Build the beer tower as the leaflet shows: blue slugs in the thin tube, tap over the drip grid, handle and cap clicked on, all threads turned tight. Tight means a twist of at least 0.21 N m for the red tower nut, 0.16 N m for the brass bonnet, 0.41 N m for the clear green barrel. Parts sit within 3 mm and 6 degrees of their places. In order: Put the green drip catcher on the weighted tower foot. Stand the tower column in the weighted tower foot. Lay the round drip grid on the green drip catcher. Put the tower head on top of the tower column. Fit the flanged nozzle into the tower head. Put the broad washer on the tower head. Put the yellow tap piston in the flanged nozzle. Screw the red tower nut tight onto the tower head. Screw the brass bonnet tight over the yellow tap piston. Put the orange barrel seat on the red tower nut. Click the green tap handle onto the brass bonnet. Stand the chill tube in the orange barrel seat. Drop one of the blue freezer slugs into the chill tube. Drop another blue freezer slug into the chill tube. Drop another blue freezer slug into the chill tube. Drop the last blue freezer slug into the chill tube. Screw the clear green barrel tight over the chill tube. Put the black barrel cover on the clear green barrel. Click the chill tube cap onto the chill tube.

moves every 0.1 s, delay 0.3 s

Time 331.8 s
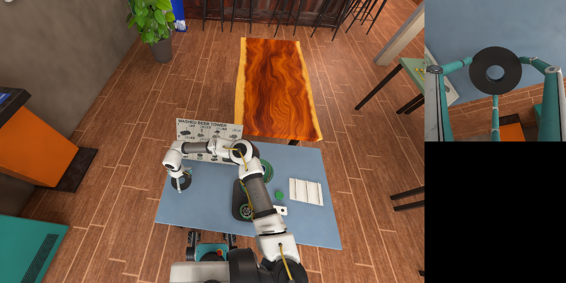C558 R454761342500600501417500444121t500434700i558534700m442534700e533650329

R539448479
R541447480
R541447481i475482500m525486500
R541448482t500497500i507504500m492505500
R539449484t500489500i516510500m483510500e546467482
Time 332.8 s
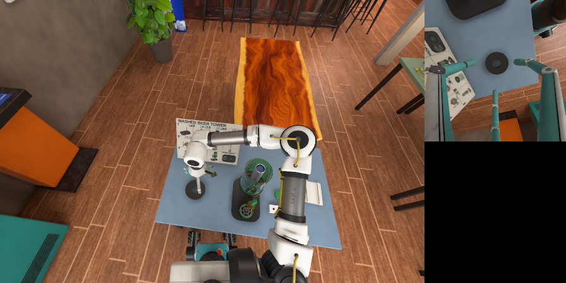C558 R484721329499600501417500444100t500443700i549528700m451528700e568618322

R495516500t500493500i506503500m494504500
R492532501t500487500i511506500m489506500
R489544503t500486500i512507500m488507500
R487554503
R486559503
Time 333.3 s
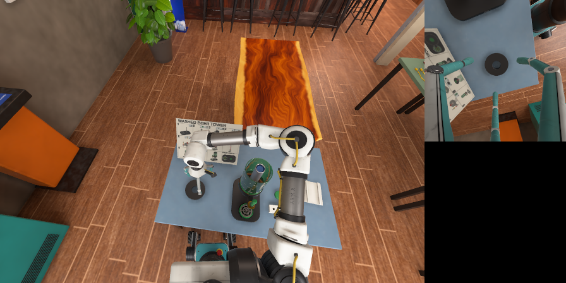C558 R484724329500600500417500444120t500433700i557533700m443533700e567619323

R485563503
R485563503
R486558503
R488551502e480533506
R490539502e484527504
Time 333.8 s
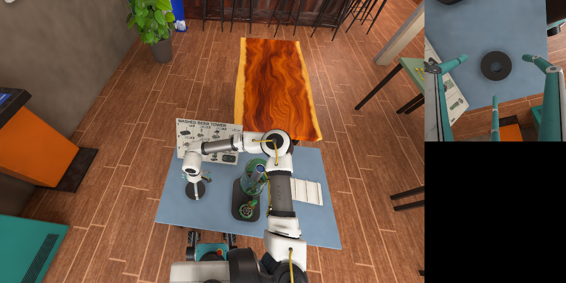C558 R479749331501600500417500444143t500422700i567539700m433539700e558632328

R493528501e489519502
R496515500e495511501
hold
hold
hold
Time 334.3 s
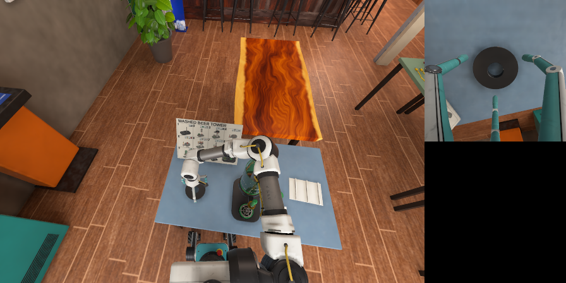C558 R475768332500600500417500444143t500422700i567539700m433539700e550646331

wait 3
R499506500t500502500i498499500m502499500
R498513501t500509501i490494501m510494501
R498516500t500502500i497498500m503498500
R498514500t500498499i503501499m497501499
R499508499t500495499
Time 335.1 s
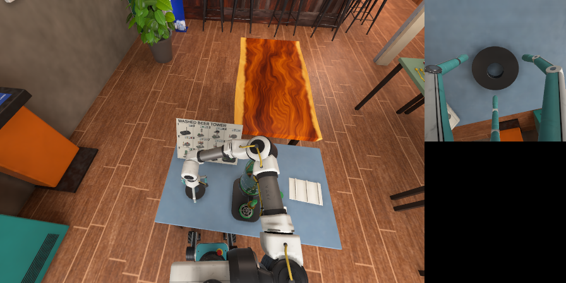C558 R475770332500600500417500444142t500422700i567539700m433539700e549648331

hold
Ri501501500m499501500
hold
hold
Rt500506500i494497500m506497500
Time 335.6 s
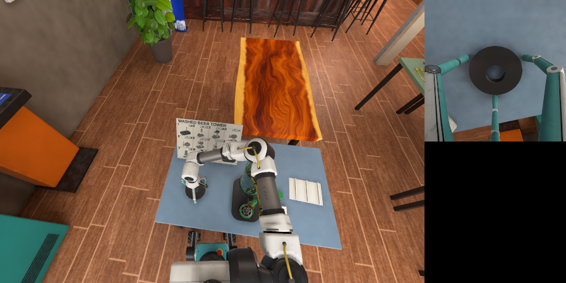C558 R474775332500600500417500444141t500423699i566538699m433538699e547652332

Rt500512500i490494500m510494500
Rt500512500i490494500m511494500
Rt500503500i497498500m503498500
Rt500507501i489494501m510494501
Rt500515501i479488501m520488501
Rt500521500i473484500m527485500
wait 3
R500492499t500518500i473485499
R500484499
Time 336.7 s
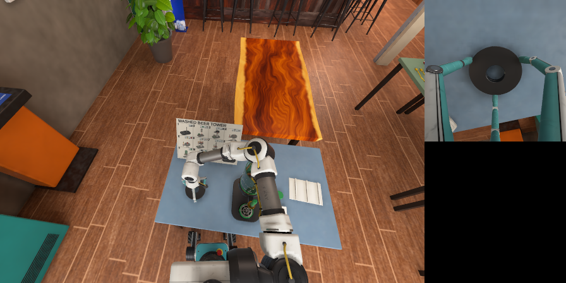C558 R474775332500600500417500444121t500434699i559534700m442533700e547651332

R503473499
R506466499
R511460498
R515456498
R521449498
R525444498e536463490
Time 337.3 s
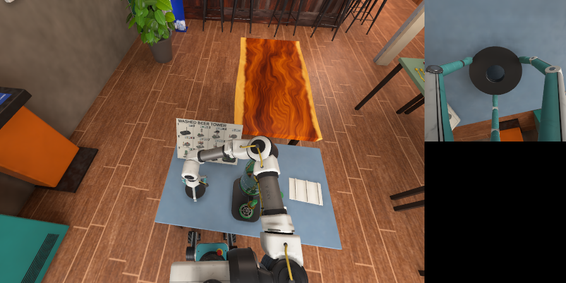C558 R476768332500600500417500444120t500435699i559534700m442533700e550646331

R528440497e538461486
R529439497
R529439497
R529440497
R529439497
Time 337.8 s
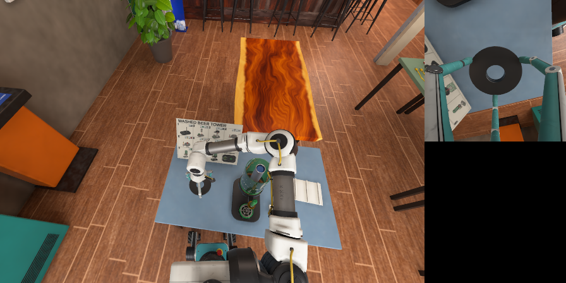C558 R485746332500600501417500444120t500435699i559534700m442533700e564631327

R529439497
R529439497
R529440496
R529439497e533480472
R529439497e531481471
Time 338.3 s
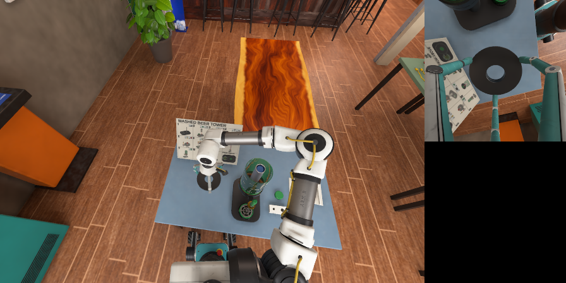C558 R497722331500600501417500444120t500435699i559534700m442533700e582617318

R528441497e528483472
R527445497e526487474
R526453497e523491477
R525462497e521496480
R525471497m527487499e521500482
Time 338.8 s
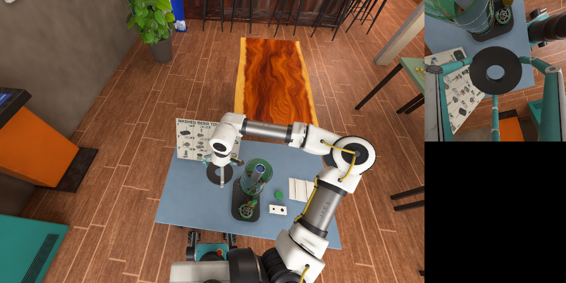C558 R510695330500600501417500444120t500435699i559534700m442533700e596608305

R527477497e522502482
R531483497e524505481
R535487496
R541491496
R546493496
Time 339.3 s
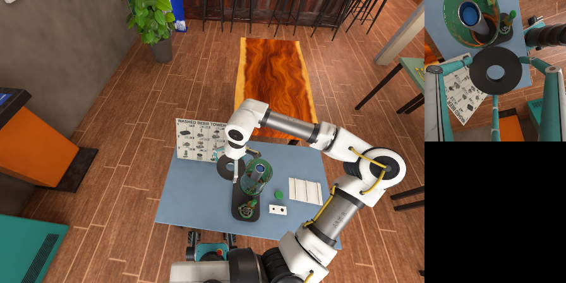C558 R523677330500600500417500444120t500435699i559534700m442534700e606606296

R549494496i472486499
R548495495
R539496496e525516476
R528497497
R515498498
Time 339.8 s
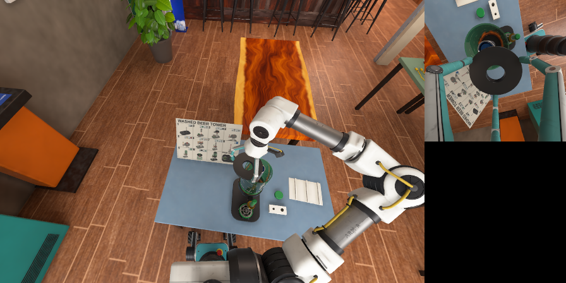C558 R542673328499600500417500444120t500435699i559534700m442534700e620612286

hold
hold
hold
hold
hold
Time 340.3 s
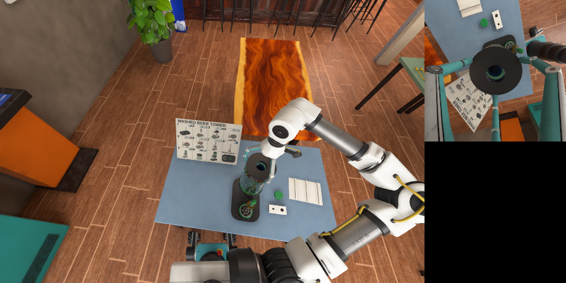C558 R554672328500600500417500444120t500435699i558534700m442534700e626616279

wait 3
R500499498501500502500
R503500497504500506500
R505502496507500510500
R506503495508500512500
R504504495508500511500
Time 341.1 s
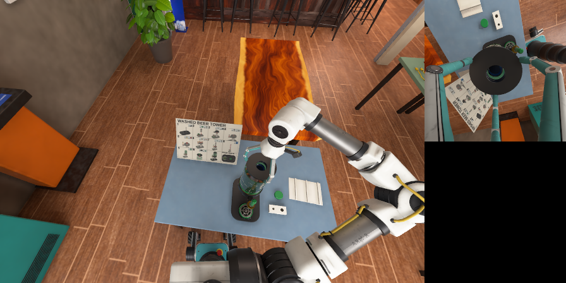C558 R554672328500600500417500444120t500435699i558534700m442534700e626616279

R502504497505500508500
R499504498
R497502500
R496500501
R495499501499500498500
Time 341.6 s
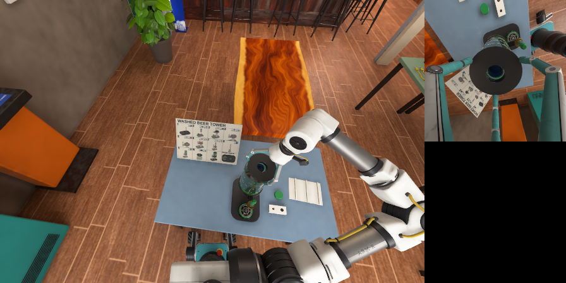C558 R555674327484598511418493443120t500435699i559534700m442534700e635626270

R495499501498500496500
R495500501496500493500
R494501502494500491500
R494501502493500489500
R494502502493500489500
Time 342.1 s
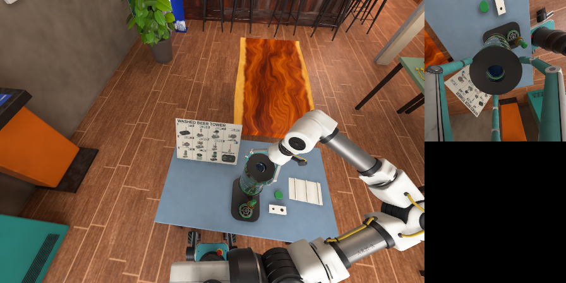C558 R554675328484598510418493443120t500435699i559534700m442534700e634626271

R496503501
R498505500e496496503
R501505499e502501497
R501504499500500500500e503504498
R500505499e503506499
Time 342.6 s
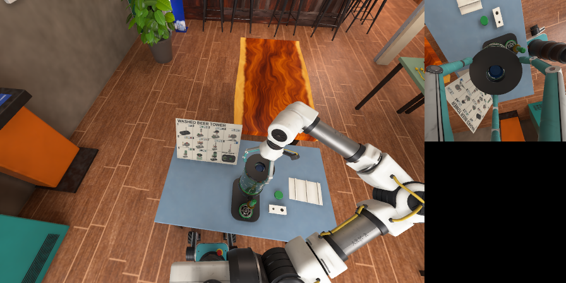C558 R553677328499600501418500443120t500435699i559534700m442534700e627618280

R499505500
R499505499
R499504499
R499505499
R498505499
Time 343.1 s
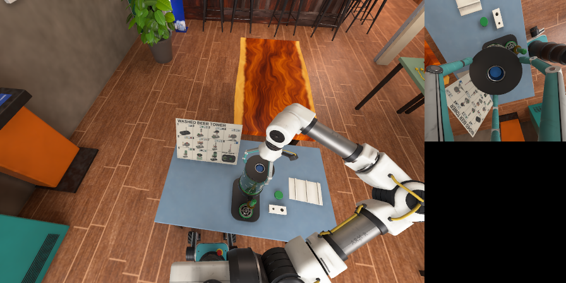C558 R554679329500600500418500443120t500435699i559534700m442534700e627619280

R498505499
R498504498
hold
R499500499
hold
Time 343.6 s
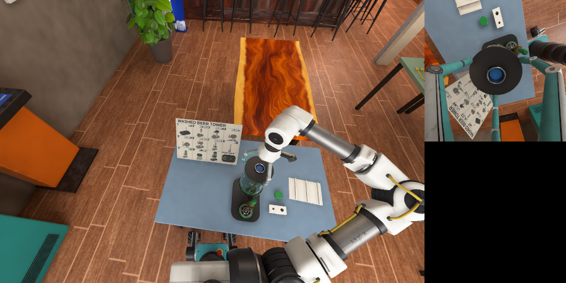C558 R554682329500600500418500443120t500435699i559534700m442534700e627620280

hold
Rt500512501i482491501m517491501
R499497499t500503500i496498500m504498500
Rt500499500i501500500m499500500
R498496499t500498500i501500500m499501500
R498494499t500498500i501500500m499501500
R499491499t500498500i501501500m498501500
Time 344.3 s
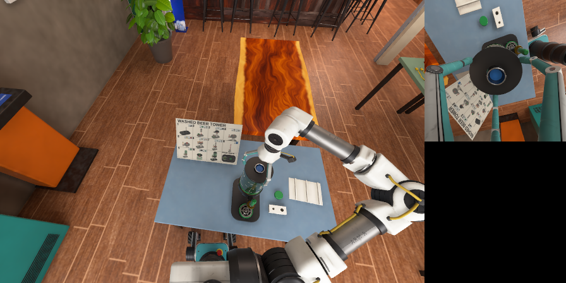C558 R554683329500600500417500443122t500434699i560535699m441535700e628620280

R499486499t500493500i505503500m495503500
R499481499t500490500i509505500m493504500
R499478498i506503500m495502500
R498478498i501500500m497501500
R499484498
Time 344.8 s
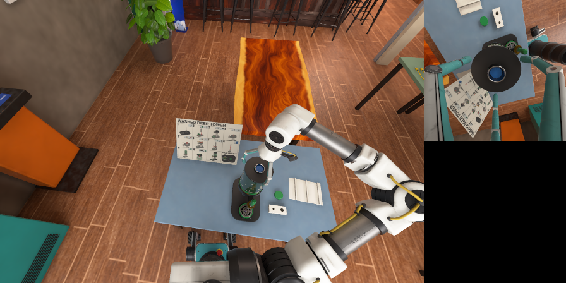C558 R554680329499600500417500444133t500428699i564537700m437537700e627619280

hold
R499497499
hold
hold
hold
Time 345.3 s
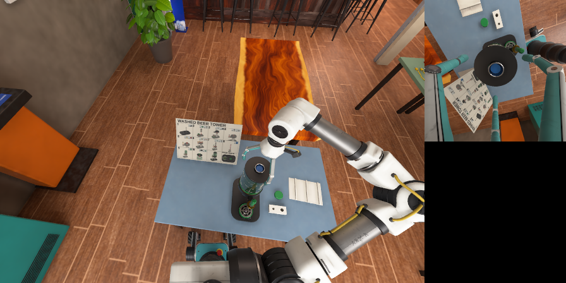C558 R554673329500600500417500443142t500422699i567539700m433539700e626617280

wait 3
R507499498t500506500i495497500m504497500
R517500497t500511500i490495500m509495500e511508487
R533500496500499500500t500512500i490494500m510494500
R546501494500498500500t500512500i490494500m510494500
R555502494500497500500t500512500i490494500m510494500
R559503493500497499500t500512500i489494500m510494500
R556504494500497499500t500510500i490494500m510494500
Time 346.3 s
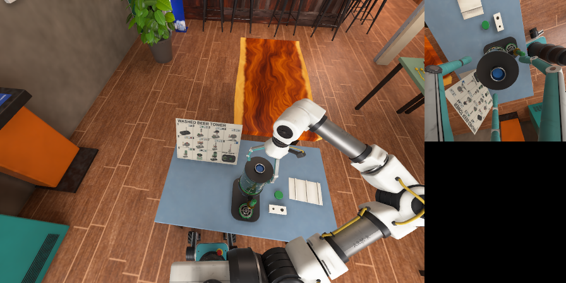C558 R560674328500600500418500443123t500433699i558534699m441534700e630619276

R549506494500497499500t500505500
R541510495500497499500i499499500m501500500
R534514496500497499500t500503500i497499500m503499500
R525521497500497499500t500501500i499500500m501500500
R517530497500497499500m501499500
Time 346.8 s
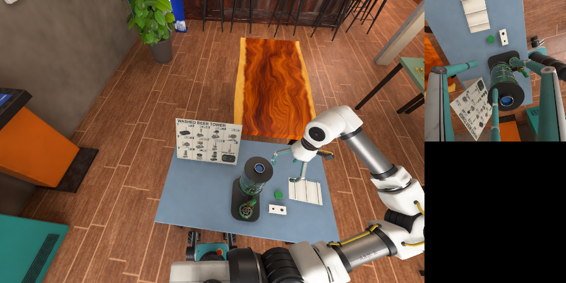C558 R584676327499600500420499439089t500449699i544525699m456525700e639633264

R511543497500497499500
R509553498500496499500
R509561498500495499500
R509564498501495500500
R508565498501495500500
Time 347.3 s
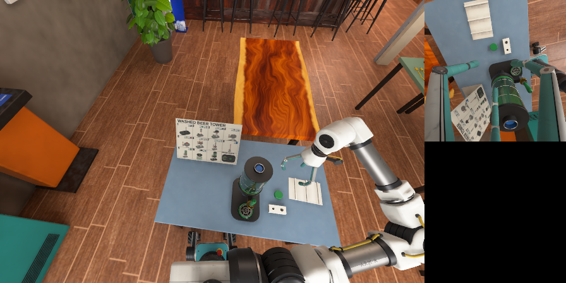C558 R595687326500600500423500436086t500451699i542525699m457525700e643643256

R508565498501495500500
R508565498500495500500
R508565498500495500500
R507565498501495500500
R506565498501496500500
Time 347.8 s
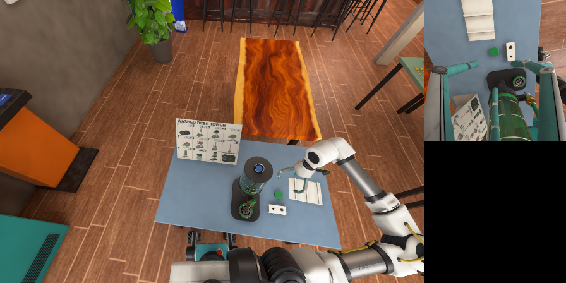C558 R599713325500600500428500431086t500450699i542525699m457525700e645653250

R505565498501496500500
R504564498501496500500
R503560499
R502553499501498500500
R501542499
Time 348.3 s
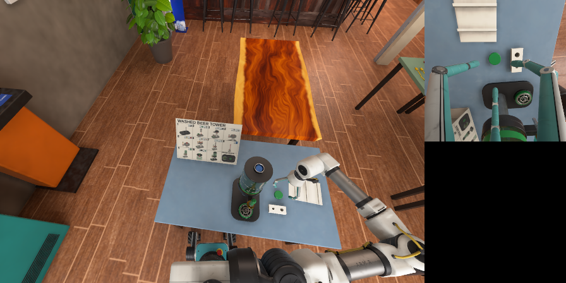C558 R603746325500600499434499425086t500450699i542525699m457525700e645657249

R500529499
R499515499
hold
R499500499
hold
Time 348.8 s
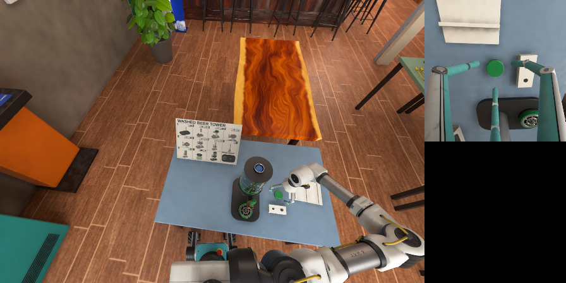C558 R604768325500600500436499423086t500450699i542525699m457525700e644658254

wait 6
R499498500
hold
hold
R499506499t500506500i495497500m505497500
R499513499t500511500i490494500m510494500
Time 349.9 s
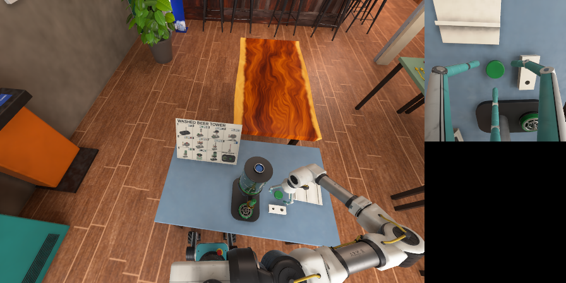C558 R604770325500600500436500423086t500450699i542525699m457525700e644658255

R499516498t500512500i490494500m510494500
R499514499t500512500i490494500m511494500
R499508499t500512500i490494500m511494500
Rt500512500i490494500m511494500
Rt500504499i495497499m505497499
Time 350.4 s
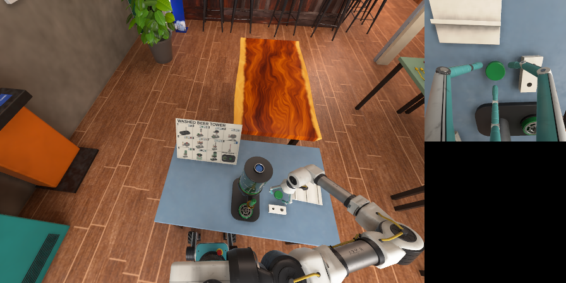C558 R604773325500600500436500423070t500459699i536521700m464521700e644658257

Rt500509497i487492496m513492496
Rt500517494i478487492m522487492
Rt500519495i475486492m525486492
Rm524486492
hold
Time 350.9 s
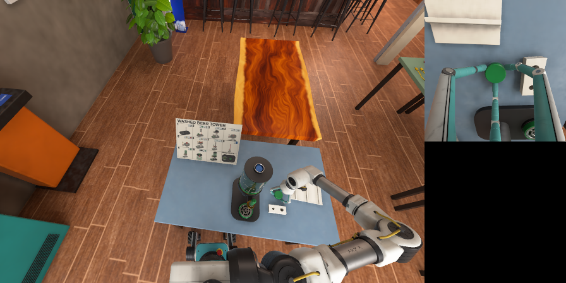C558 R604776325500600500436500423047t500470699i526515699m474515700e643659258

hold
R499490499
R499480499
R498464499
R497451499
R497439499
R497434500
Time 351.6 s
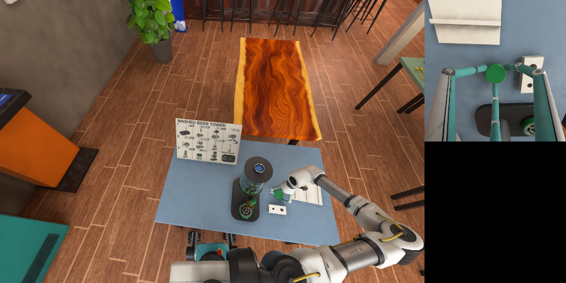C558 R604772325500600500436500423046t500472698i525515699m475515699e644659256

R496432499
R494432499
R493435500
R491439500
R489444500
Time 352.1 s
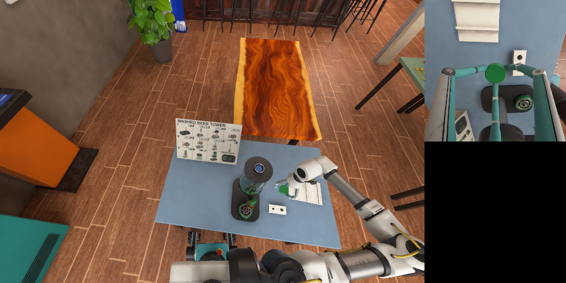C558 R603748325499600501436500423046t500472698i525515699m474515699e645657248

R488445500
R485443500m524485492
R482438500
R480435500
R480434501
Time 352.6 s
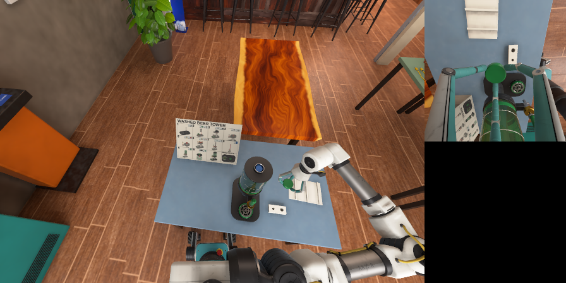C558 R600722325500600501436500423046t500472698i525515699m474515699e645655249

R480436501e493477521
R480439501e492474521
R480446500
R480454500
R480464500
